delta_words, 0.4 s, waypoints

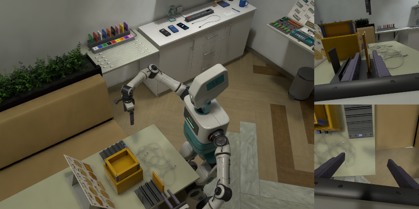R -174 1597 1402, 0 100 0, -39 0 92, 128. L 89 1810 922, -56 0 83, 83 -2 56, 36. Base. Camera 1906, 1 72 69, 100 -2 0

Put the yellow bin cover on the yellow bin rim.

R right 0 L left 15 down 1 away 21 tipaway 0 close 36 B500500500
